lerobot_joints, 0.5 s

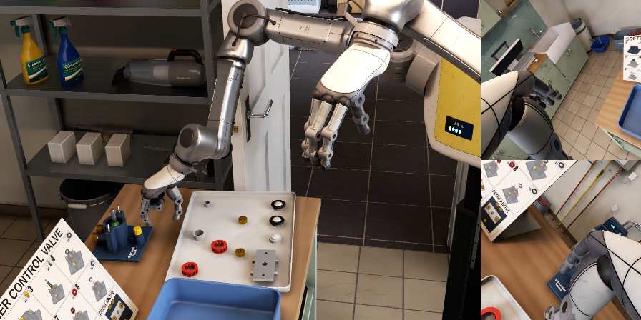R joints 63 92 -111 102 21 -33 113, 559 -612 148, 1 -2 -100, 83 -55 2, 36, tips 13 14 134, 16 87 135, 7 47 80, -11 44 71. L joints 99 37 -50 98 70 -107 75, 653 6 626, 0 0 -100, -100 0 0, 104, tips 9 10 133, 25 -112 135, 7 -113 135, -11 -113 131. Torso joints 858. Base. Camera 1355 527 1096, -60 -63 -50, -70 71 -5
{"right_j1.pos": 62.9, "right_j2.pos": 91.7, "right_j3.pos": -111.4, "right_j4.pos": 102.5, "right_j5.pos": 21.3, "right_j6.pos": -33.5, "right_j7.pos": 113.1, "right_grip.pos": 35, "right_thumb_x.pos": 12.7, "right_thumb_y.pos": 14.5, "right_thumb_z.pos": 133.9, "right_index_x.pos": 16.1, "right_index_y.pos": 86.6, "right_index_z.pos": 135.3, "right_middle_x.pos": 7.0, "right_middle_y.pos": 47.2, "right_middle_z.pos": 79.8, "right_ring_x.pos": -10.8, "right_ring_y.pos": 43.6, "right_ring_z.pos": 71.0, "left_j1.pos": 99.3, "left_j2.pos": 36.5, "left_j3.pos": -50.3, "left_j4.pos": 98.0, "left_j5.pos": 69.8, "left_j6.pos": -107.4, "left_j7.pos": 74.9, "left_grip.pos": 100, "left_thumb_x.pos": 8.8, "left_thumb_y.pos": 9.9, "left_thumb_z.pos": 133.1, "left_index_x.pos": 24.9, "left_index_y.pos": -112.5, "left_index_z.pos": 134.8, "left_middle_x.pos": 6.5, "left_middle_y.pos": -112.6, "left_middle_z.pos": 135.3, "left_ring_x.pos": -11.3, "left_ring_y.pos": -113.2, "left_ring_z.pos": 131.3, "t1.pos": 858.2, "forward.pos": 0.0, "left.pos": 0.0, "turn_left.pos": 0.0}

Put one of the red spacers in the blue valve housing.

{"right_j1.pos": 55.4, "right_j2.pos": 85.6, "right_j3.pos": -109.8, "right_j4.pos": 103.1, "right_j5.pos": 6.1, "right_j6.pos": -33.4, "right_j7.pos": 121.8, "right_grip.pos": 35, "right_thumb_x.pos": 12.4, "right_thumb_y.pos": 13.6, "right_thumb_z.pos": 133.9, "right_index_x.pos": 16.2, "right_index_y.pos": 85.9, "right_index_z.pos": 135.3, "right_middle_x.pos": 7.1, "right_middle_y.pos": 47.3, "right_middle_z.pos": 79.6, "right_ring_x.pos": -10.8, "right_ring_y.pos": 43.6, "right_ring_z.pos": 71.1, "left_j1.pos": 99.5, "left_j2.pos": 36.4, "left_j3.pos": -50.3, "left_j4.pos": 97.8, "left_j5.pos": 69.9, "left_j6.pos": -107.5, "left_j7.pos": 74.9, "left_grip.pos": 100, "left_thumb_x.pos": 8.8, "left_thumb_y.pos": 9.9, "left_thumb_z.pos": 133.1, "left_index_x.pos": 24.9, "left_index_y.pos": -112.5, "left_index_z.pos": 134.8, "left_middle_x.pos": 6.5, "left_middle_y.pos": -112.6, "left_middle_z.pos": 135.3, "left_ring_x.pos": -11.3, "left_ring_y.pos": -113.2, "left_ring_z.pos": 131.3, "t1.pos": 856.7, "forward.pos": 0.0, "left.pos": 0.0, "turn_left.pos": 0.0}
